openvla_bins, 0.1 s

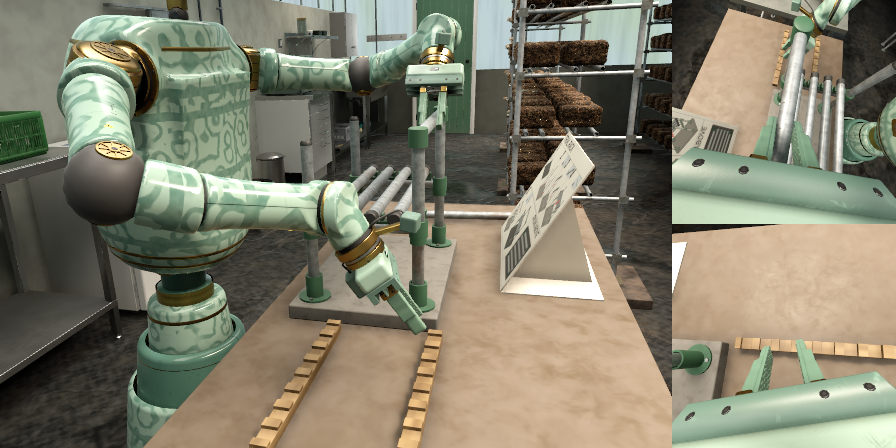R 116 139 808, 60 77 23, -2 30 -95, 33. L 185 -198 1064, -14 93 -33, -96 -5 28, 21. Base. Camera 483, -4 -95 -30

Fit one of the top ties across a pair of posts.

128 128 128 128 128 128 77 128 132 129 128 128 128 0 128 128 128
